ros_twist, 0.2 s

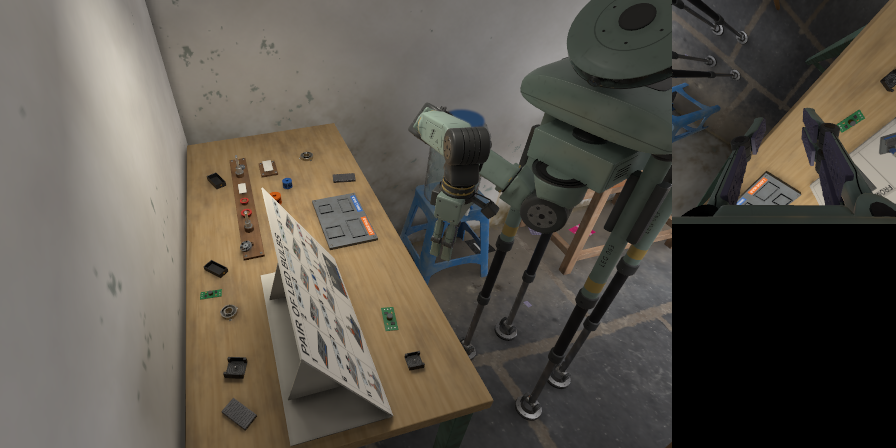R 560 -20 1012, 0 0 -100, 92 39 0, 47. Base. Camera 1110 431 1657, -39 -65 -65, -85 53 -3

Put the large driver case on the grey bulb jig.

twist: {linear: {x: 0.000, y: 0.000, z: 0.000}, angular: {x: 0.00, y: 0.00, z: 0.00}}
gripper: {position: 0.047}
cmd_vel: {linear: {x: 0.133, y: -0.056}, angular: {z: -0.38}}
